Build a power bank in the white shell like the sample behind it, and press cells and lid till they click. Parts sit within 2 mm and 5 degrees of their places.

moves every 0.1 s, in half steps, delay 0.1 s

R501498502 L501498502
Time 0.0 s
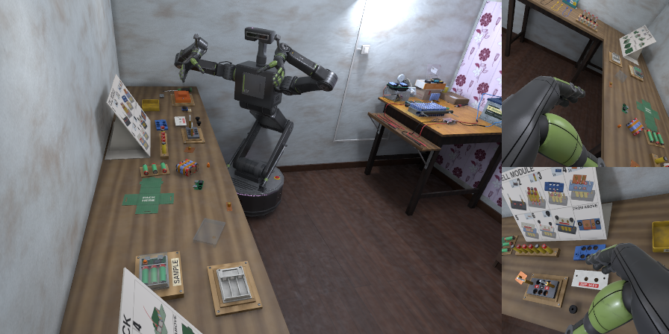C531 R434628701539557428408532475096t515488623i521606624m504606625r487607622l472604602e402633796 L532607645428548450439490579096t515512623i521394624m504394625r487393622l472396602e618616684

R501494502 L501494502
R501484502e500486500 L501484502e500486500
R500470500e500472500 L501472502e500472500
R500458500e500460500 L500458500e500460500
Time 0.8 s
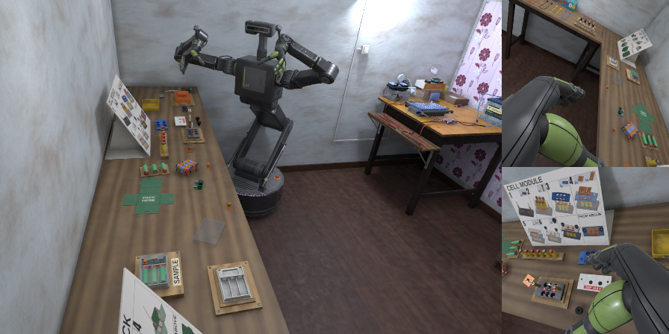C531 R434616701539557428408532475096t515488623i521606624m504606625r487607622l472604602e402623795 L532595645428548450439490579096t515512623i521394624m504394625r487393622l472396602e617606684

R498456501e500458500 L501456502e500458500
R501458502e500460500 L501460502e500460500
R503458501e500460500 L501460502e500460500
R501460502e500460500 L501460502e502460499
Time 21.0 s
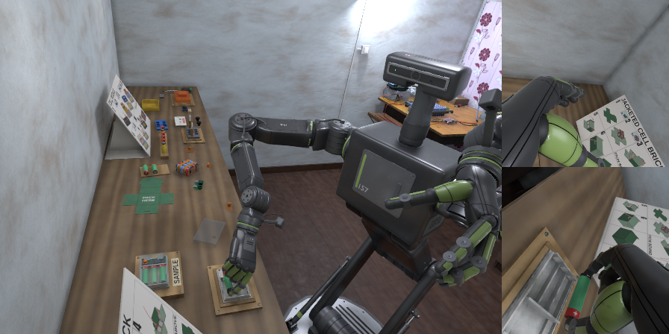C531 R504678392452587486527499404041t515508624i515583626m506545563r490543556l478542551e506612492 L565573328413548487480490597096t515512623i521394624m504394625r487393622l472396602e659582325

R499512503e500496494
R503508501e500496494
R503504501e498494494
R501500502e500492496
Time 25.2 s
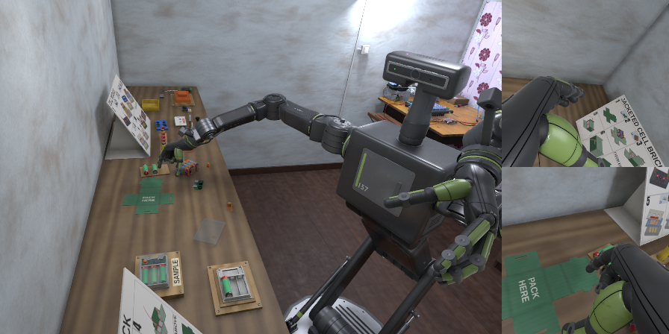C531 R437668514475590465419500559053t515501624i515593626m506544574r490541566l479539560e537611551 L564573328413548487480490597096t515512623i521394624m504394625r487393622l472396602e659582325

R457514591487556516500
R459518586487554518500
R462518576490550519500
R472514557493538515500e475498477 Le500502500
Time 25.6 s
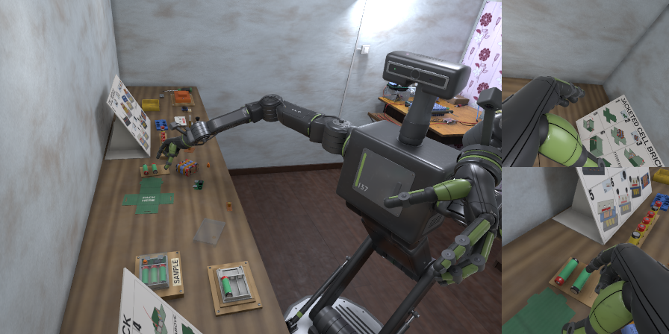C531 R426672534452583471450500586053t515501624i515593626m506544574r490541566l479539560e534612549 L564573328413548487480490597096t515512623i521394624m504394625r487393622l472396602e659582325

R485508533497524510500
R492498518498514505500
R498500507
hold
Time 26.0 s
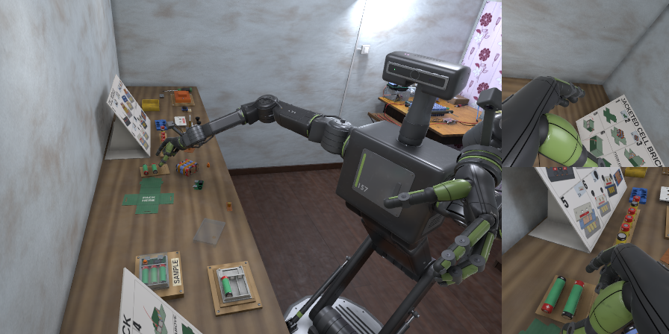C531 R422674541443579477464501593053t515501624i515593626m506544574r490541566l479539560e530612545 L564573328413548487480490597096t515512623i521394624m504394625r487393622l472396602e659582325

hold
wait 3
R505496496
hold
hold
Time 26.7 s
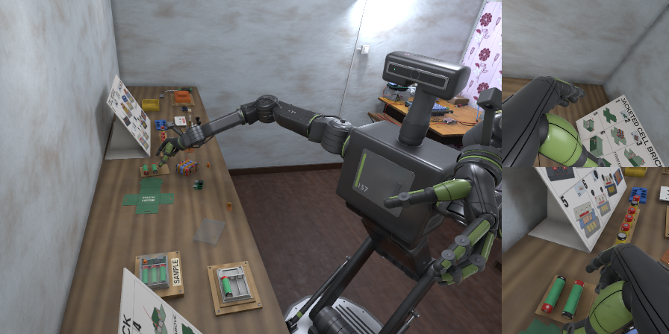C531 R422674541443579478464501593053t515501624i515593626m506544574r490541566l479539560e529612545 L564573328413548487480490597096t515512623i521394624m504394625r487393622l472396602e659582325

hold
R492510503
R482526504501500502500
R477538502
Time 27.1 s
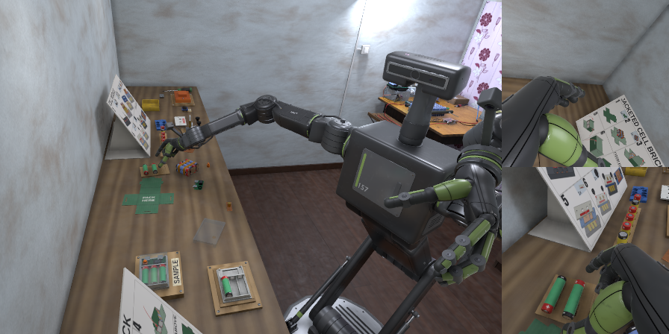C531 R421676542443579478464500593053t515501624i515593626m506544574r490541566l479539560e529612544 L565573328413548487480490597096t515512623i521394624m504394625r487393622l472396602e659582325

R477542502
R485530501
R496516500t500505500i500496500
R502504499
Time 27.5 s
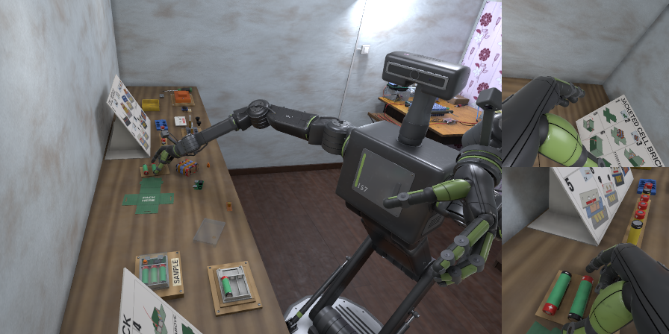C531 R417685542442579478464500593051t515502624i515592626m506544574r490541566l479539560e522615537 L564573328413548487480490597096t515512623i521394624m504394625r487393622l472396602e659582325

R502500499t500505500i500496500
Rt500505500i500496500
Ri500496500
Rt500504500i500496500
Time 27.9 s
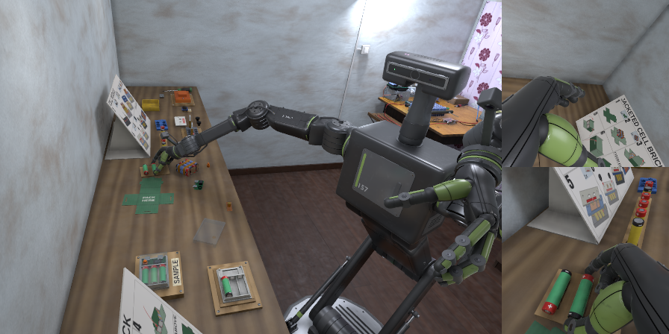C531 R416685542442579478464500593043t515507624i515587626m506544574r490541566l479539560e522615536 L564573328413548487480490597096t515512623i521394624m504394625r487393622l472396602e659582325

Rt500504500i500496500
Rt500502500i500498500
Rt500508500i500492500m500500498r500500499l500500498
Rt500513499i501487499m500500497r500500497
R504488499t500514499i501486499m500500497l501500497
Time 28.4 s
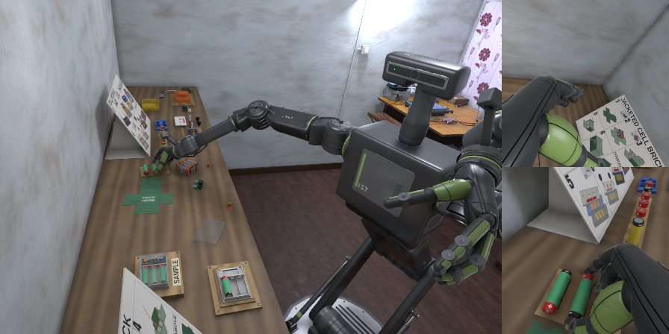C531 R416685542442579478464500593041t515509624i515585626m506544574r490541566l479539559e522615536 L564573328413548487480490597096t515512623i521394624m504394625r487393622l472396602e659582325

R505480496t500515499i501485499m500500497r500500497
R513466482t501516499m500500497r500500497l501501497
R525456463m500500497
R541450438500502500500m500500497r500500497l500500498
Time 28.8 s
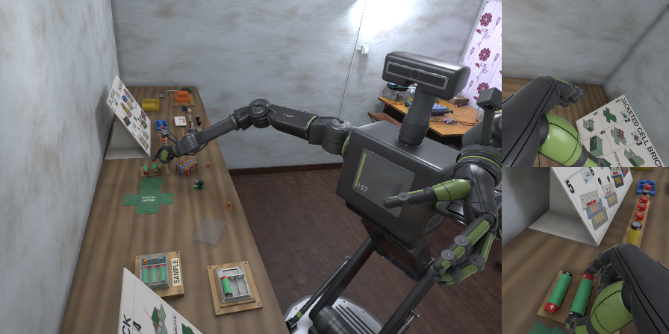C531 R418682540442579478464500593039t515510624i515584625m506544570r490540562l479539556e523614538 L564573328413548487480490597096t515512623i521394624m504394625r487393622l472396602e659582325

R553454418m500500497l500500498
R559460406m500500497r500501497l500500498
R562468402500502500500
R561476400m500500497r499501498l500501498
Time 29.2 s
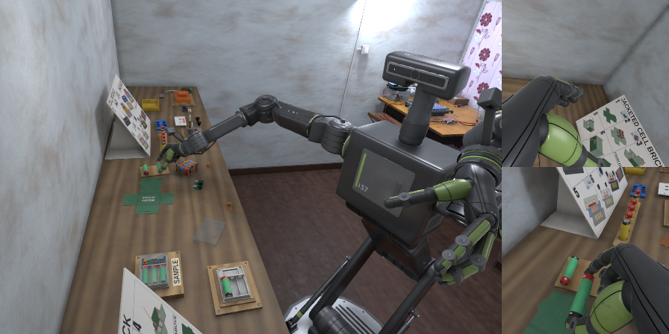C531 R428672524442579479465500594039t515510625i515584625m506544566r490541559l479540553e529611544 L565573328413548487480490597096t515512623i521394624m504394625r487393622l472396602e659582325

R561480399498502501500
R564484397
R564486397500502500500m500501499r500501499l500501499e472490470
R564490397e465486458 Le503496501
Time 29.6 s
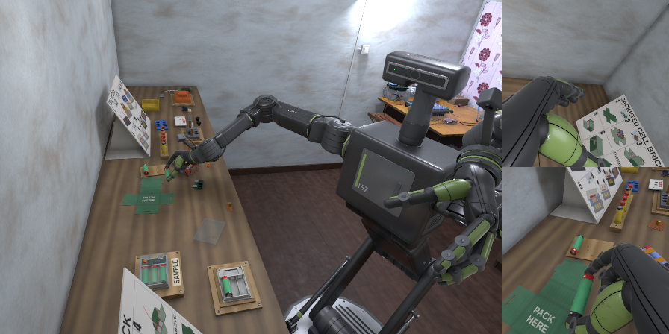C531 R441668503441578479467500594039t515510625i515584625m506544563r490541557l478541552e527611543 L564573328413548487480490597096t515512623i521394624m504394625r487393622l472396602e659582325

R564492395499502498500
R564494397499502498500
R564496397
R564498397500502500500
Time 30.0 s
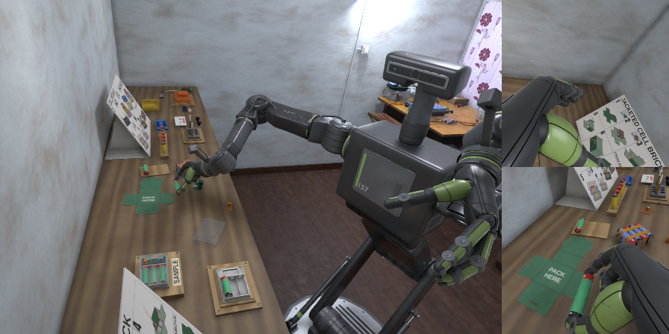C531 R456666478441579481468500595040t515510625i515584625m506545562r490542556l478542551e517609528 L564573328413548487480490597096t515512623i521394624m504394625r487393622l472396602e659581325

R565498399e458494411
R565500399499502498500
R565500399e468494397
R565502399500502500500e474472379
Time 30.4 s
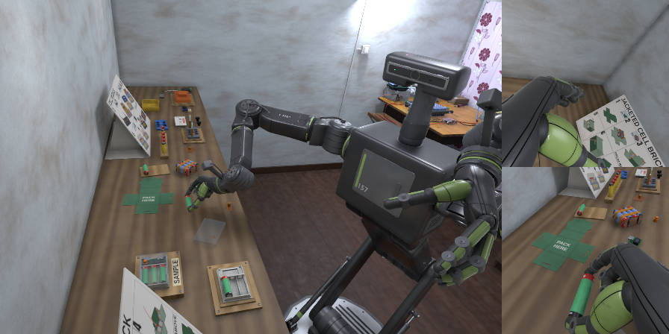C531 R468666458441579482470500595040t515510625i515584625m506545562r490542556l478542551e510608514 L564573328413548487480490597096t515512623i521394624m504394625r487393622l472396602e659582325

R562502402e485458369
R563502400500502500500e497458367
R565506399e510466366
R564510402499502498500e523472368
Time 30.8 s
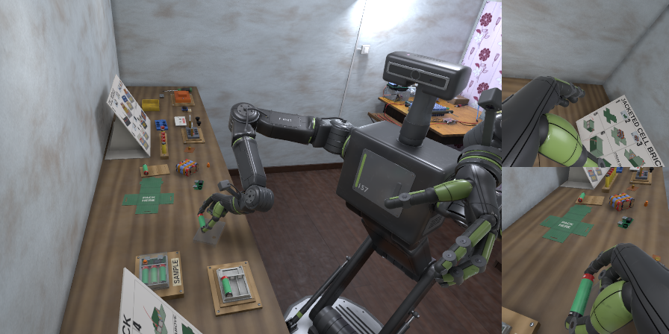C531 R482667436441579483471499596040t515510625i515584625m506545562r490542556l478542551e506601486 L565573328413548487479490597096t515512623i521394624m504394625r487393622l472396602e659581325

R563510404497502499500e533484375
R563512404497502499500e537508386
R563516404500502500500e540528396
R560524408e546536404
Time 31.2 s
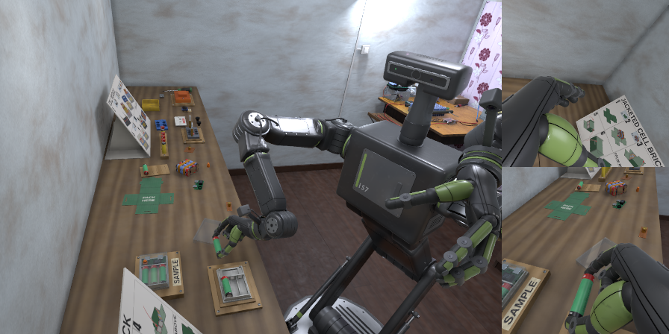C531 R496670414440579484473500596040t515510625i515584625m506545562r490542556l478542551e513598458 L565573327413548487479490597096t515512623i521394624m504394625r487393622l472396602e659581325

R555524413
R541518438497502499500
R527512462
R512506485
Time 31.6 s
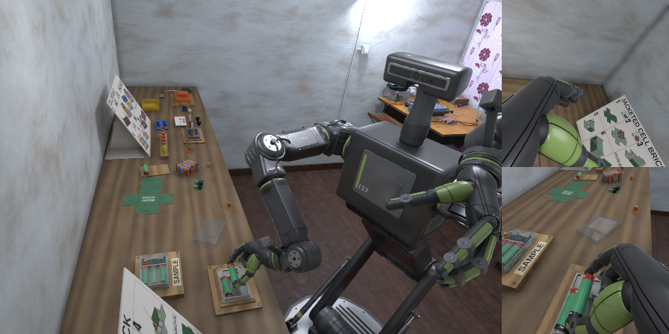C531 R507675396440579485475499597040t515510625i515584625m506545562r490542556l478542551e522605440 L565573327413548487480490597096t515512623i521394624m504394625r487393622l472396602e659582325

R505502496
hold
hold
hold
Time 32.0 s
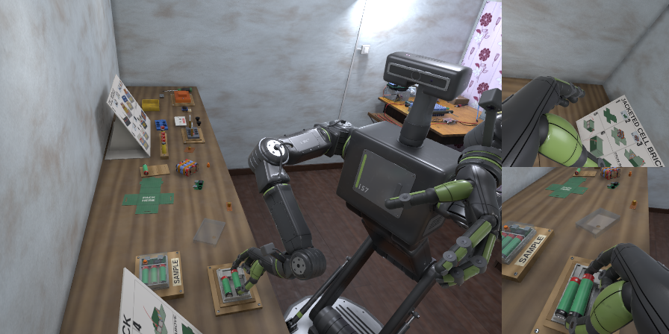C531 R509676393440579485475500597040t515510625i515584625m506545562r490542556l478542551e524607438 L565573328413548487480490597096t515512623i521394624m504394625r487393622l472396602e659581325

hold
hold
R498498505
hold
R500498504
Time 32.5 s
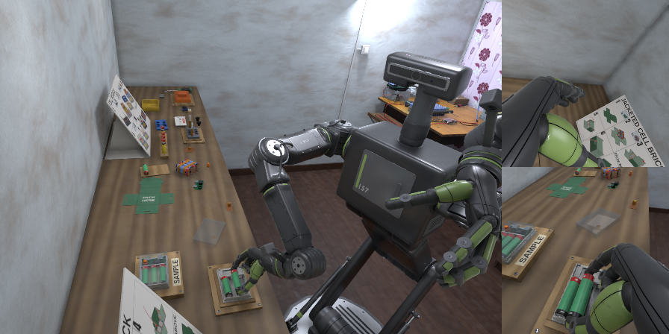C531 R509676393441579484475500597040t515510625i515584625m506545562r490542556l478542551e524607438 L565573327413548487480490597096t515512623i521394624m504394625r487393622l472396602e659582325

hold
hold
R499504503
R497512503
R497514503
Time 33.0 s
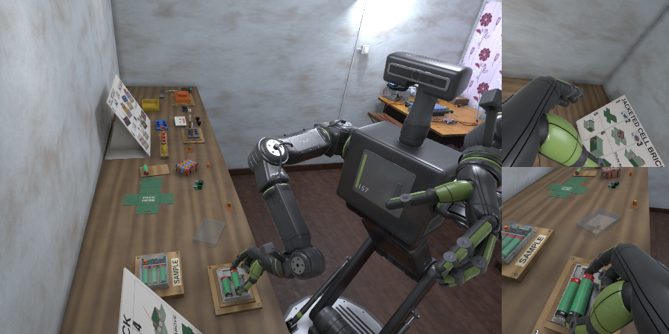C531 R509677394441579484475500597040t515510625i515584625m506545562r490542556l478542551e524608438 L565573327413548487480490597096t515512623i521394624m504394625r487393622l472396602e659582325

R499512503
R501508504
R501504504
R501502502
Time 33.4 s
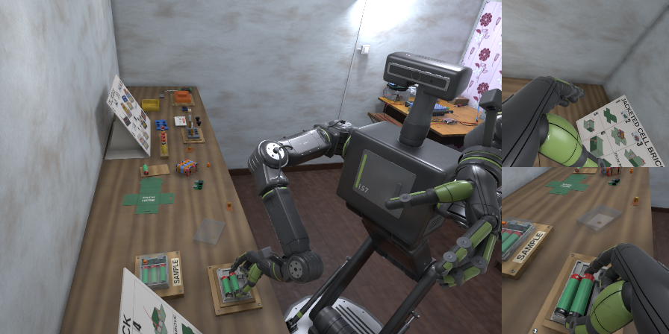C531 R508680394441579485475500597040t515510625i515584625m506545562r490542556l478542551e524609438 L565573327413548487480490597096t515512623i521394624m504394625r487393622l472396602e659582325

R501502502
hold
hold
hold
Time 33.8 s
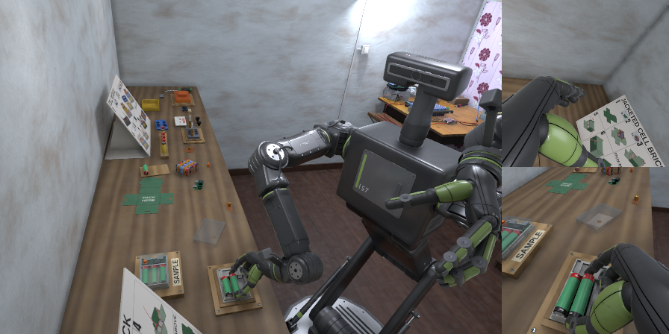C531 R508681394440579485475500597040t515510625i515584625m506545562r490542556l478542551e524610438 L565573327413548487480490597096t515512623i521394624m504394625r487393622l472396602e659582325

R501498502t501508500i501492500
R501500502t500499500i500499500
Rt500498500i500502500
R501496502t500496500i500504500
R501492502t500496500i500504500
R500488504t500499500i500501500
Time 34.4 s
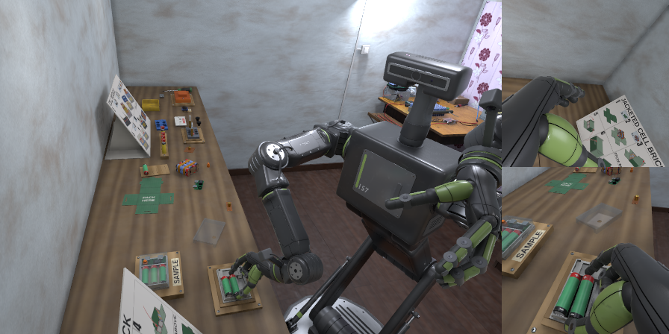C531 R508681394440579484475500597045t515506625i515588625m506545562r490542556l478542551e524610438 L565573327413548487480490597096t515512623i521394624m504394625r487393622l472396602e659582325

R494478513t500495500i500505500m500499505r500500503l500498504
R488468524m500499506r500499504l500499503
R472464545500498500500m500501507r500498507l501498506
R457464567m500500506
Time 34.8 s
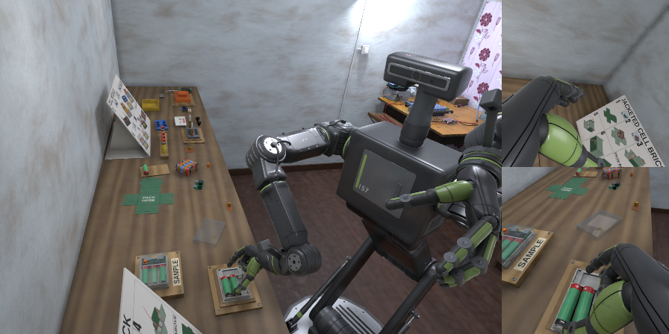C531 R506676397441579484474500597052t515501625i515593625m506544567r490541559l478540554e522606440 L565573327413548487480490597096t515512623i521394624m504394625r487393622l472396602e659582325

R447468586m500500505r500500504l500500503
R442474592m500499504r500500502l500500502
R441480594500498500500r500500502l500500502
R441484594
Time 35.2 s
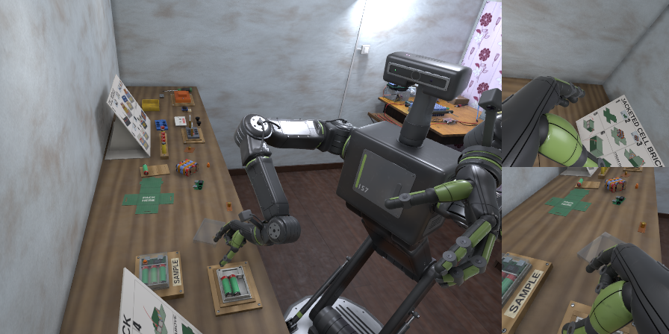C531 R493669418441579483473500596052t515501625i515593625m506544574r490540565l478539559e511597463 L565573328413548487480490597096t515512623i521394624m504394625r487393622l472396602e659582325

R441486594r500500501
R440488597
R440492597502498499500
R440492597e499484596
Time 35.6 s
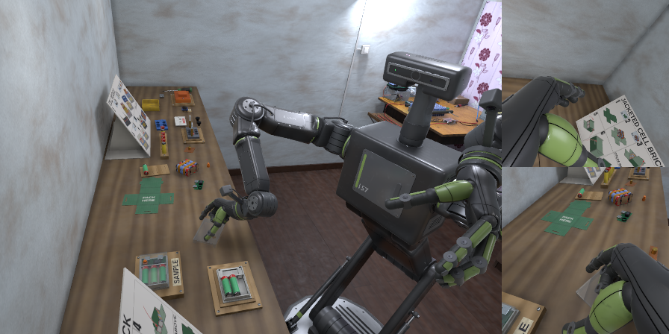C531 R481667436441579483472500596052t515501625i515593625m506544574r490540566l478539559e508594479 L565573327413548487480490597096t515512623i521394624m504394625r487393622l472396602e659582325

R441492594501498502500e505492594
R441494594e508518608
R441496594e513540617
R440496597500500500500e522544611
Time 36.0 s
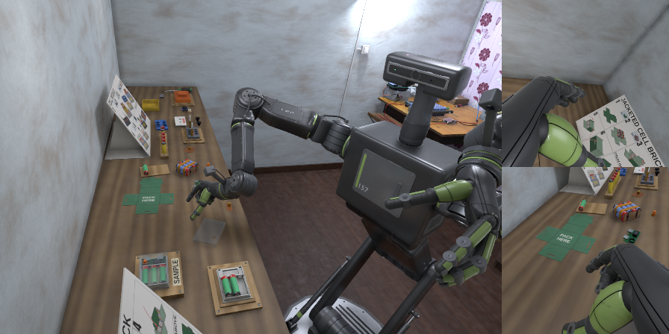C531 R468666456441579482471500596052t515501625i515593625m506544574r490540566l478539559e509594502 L565573328413548487480490597096t515512623i521394624m504394625r487393622l472396602e659582325

R442498596500498500500e530536598
R441500594e535536589
R441498594e537528578
R442498596501498502500
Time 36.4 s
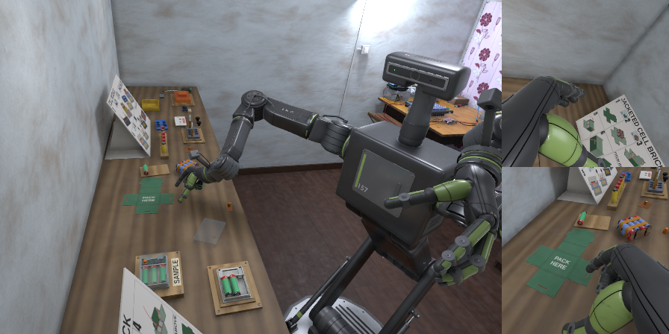C531 R454666477442579481470500595052t515501625i515593625m506544574r490540566l478539559e515602525 L565573328413548487480490597096t515512623i521394624m504394625r487393622l472396602e659582325

R441500594
R443502594
R443504594
R443504594500498500500
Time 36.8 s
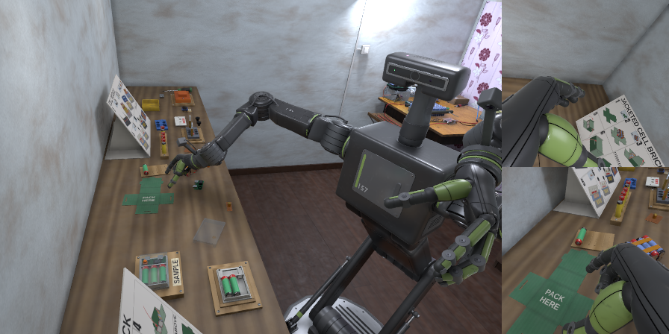C531 R439667500442579480469500595052t515501625i515593625m506544574r490540566l478539559e524607539 L564573328413548487480490597096t515512623i521394624m504394625r487393622l472396602e659582325

R443506594
R443506594
R442510592501498502500
R444512589
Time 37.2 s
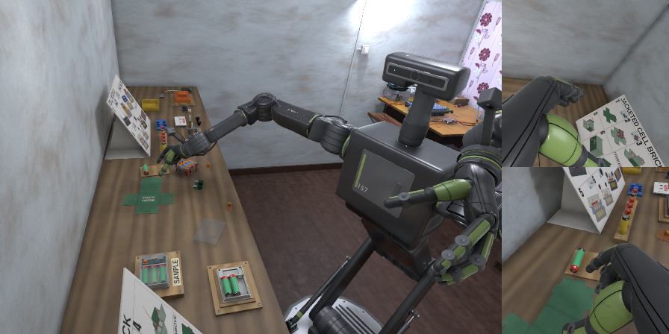C531 R428669519442579480467500594052t515501625i515593625m506544574r490540566l478539559e527609542 L564573328413548487480490597096t515512623i521394624m504394625r487393622l472396602e659582325

R446516584
R449516576500500500500
R463512556
R476506534
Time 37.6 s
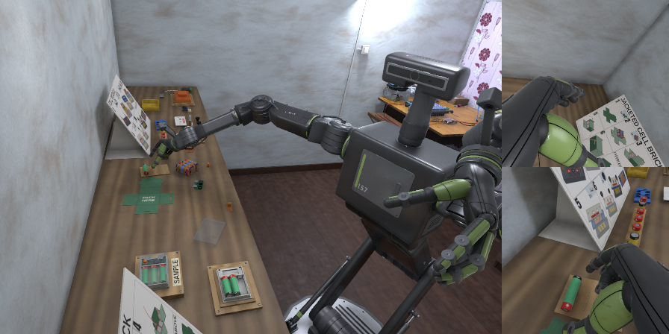C531 R416673537442579479466500594052t515501625i515593625m506544574r490540566l478539559e524610539 L564573328413548487480490597096t515512623i521394624m504394625r487393622l472396602e659582325

R488502515
hold
R502498499
hold
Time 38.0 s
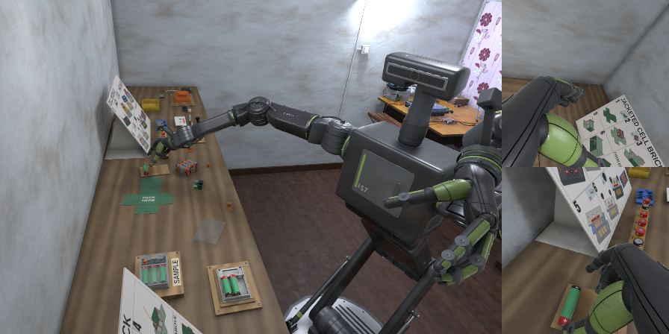C531 R413674541442579479466500594052t515501625i515593625m506544574r490540566l478539559e522611536 L564573328413548487480490597096t515512623i521394624m504394625r487393622l472396602e659582325

hold
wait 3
R505496496
hold
hold
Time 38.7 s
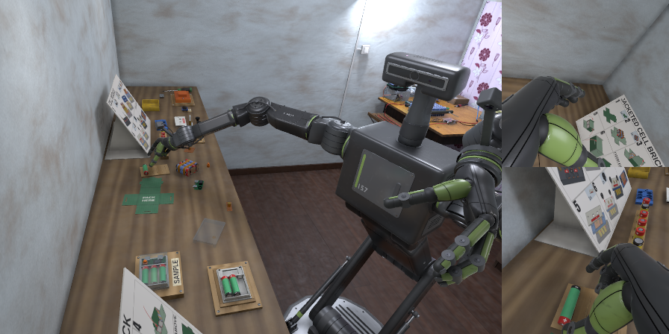C531 R414674540442579479466500594052t515501625i515593625m506544574r490540566l478539559e522611536 L564573328413548487480490597096t515512623i521394624m504394625r487393622l472396602e659582325

R504496499
R504496499500498500500
R502496499
R497508497
R489524493500498500500
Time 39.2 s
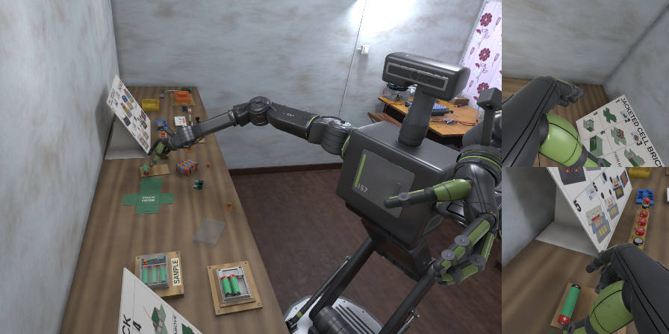C531 R414674540442579479466500594052t515501625i515593625m506544574r490540566l478539559e522611536 L564573328413548487480490597096t515512623i521394624m504394625r487393622l472396602e659582325

R485538493500496500500
R482544492
R487534494501498502500
R494518496t500502500i500497500
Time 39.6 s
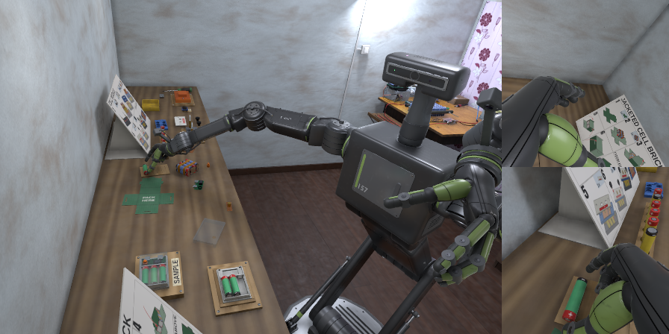C531 R410683539443579478464500593052t515501625i515593625m506544574r490540566l478539559e517615529 L564573328413548487480490597096t515512623i521394624m504394625r487393622l472396602e659582325

R500506500500500500500t500504500i500495500
hold
R502498499t500503500i500495500
Rt500504500i500495500
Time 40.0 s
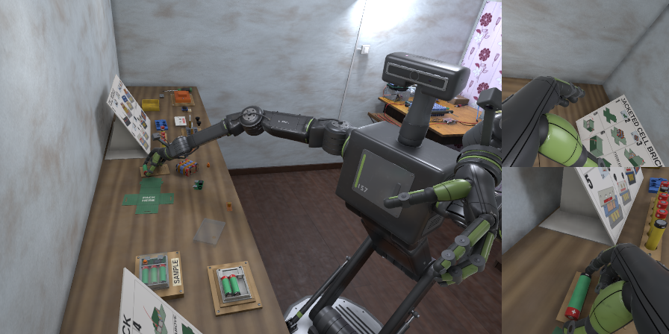C531 R409686539443579477463500593047t515504625i515589625m506544574r490540566l478539559e516618527 L564573328413548487480490597096t515512623i521394624m504394625r487393622l472396602e659582325

Ri500495500
R504496499t500503500i500495500
Rt500499500i500499500
Rt500505500i500494500m500500499r500500499l501500499
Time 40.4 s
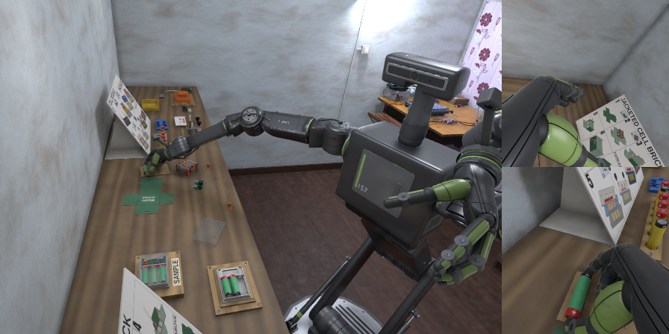C531 R409686538443579477463500593042t515507625i515584625m506544574r490540566l478539559e516618526 L564573328413548487480490597096t515512623i521394624m504394625r487393622l472396602e659582325

Rt500512500i501489500m500500497r500500497l501500497
R502490499t501515499i502486499
R504482499m500500497r500500497l501500497
R512468487501490497500t501515499i501485498m500500497r500500497l501500498
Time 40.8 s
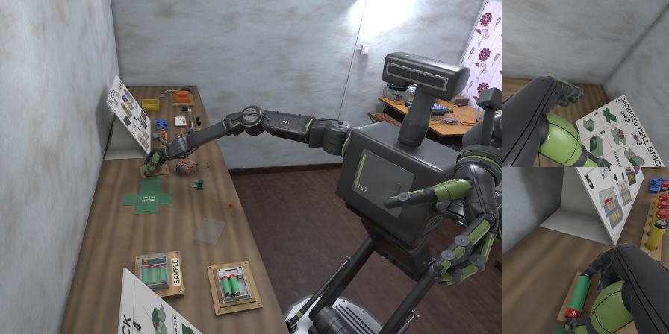C531 R409685538443579477463500593040t515508625i515583626m506544571r490540563l479539557e516617527 L564573328413548487480490597096t515512623i521394624m504394625r487393622l472396602e659582325

R524454472504480492500m500500497l500500498
R539448449508466488500m500500497r500500497l500500498
R552450427512452485500i501486499m500500497l500500498
R560458416513444482500m500500497r500501497l500501498
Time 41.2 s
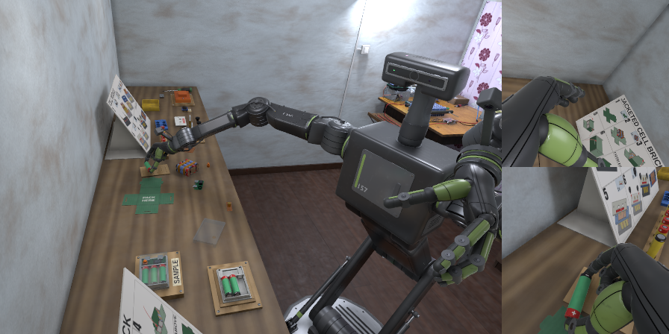C531 R415676530453584471446499584040t515508624i515582625m506544568r490540560l479539554e521612536 L564573328413548487480490597096t515512623i521394624m504394625r487393622l472396602e659582325

R564464408515442482500
R565470405515442484500m500500497l500501498
R564476404519442487500m500501498r499501499
R568482400519440489500
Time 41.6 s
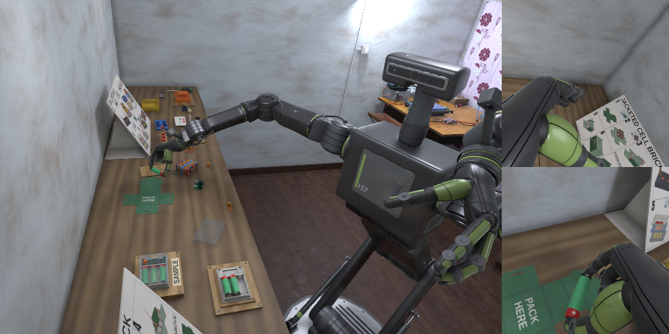C531 R430669510478592467416499554040t515508624i515583625m506544564r490541557l478541552e529610545 L564573328413548487480490597096t515512623i521394624m504394625r487393622l472396602e659582325

R568484400520442490500
R569486400521442492500m500501499r500501499l500501499
R571488397521442494500
R571490397523442498500e486486484
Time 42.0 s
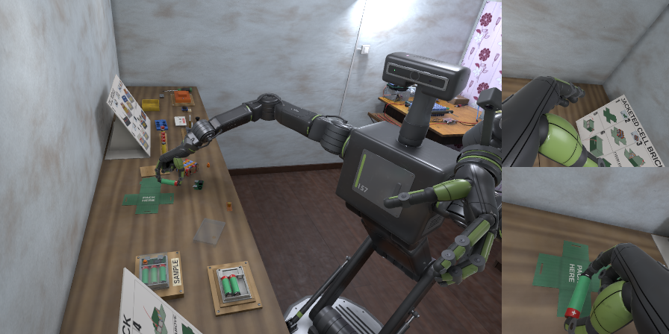C531 R445667488496597477401499512041t515508624i515583625m506545563r490542556l478541551e531610546 L564573328413548487480490597096t515512623i521394624m504394625r487393622l472396602e659582325

R571492397522442501500e482482479
R573494398520442503500
R575496398521442505500
R574496400520442508500
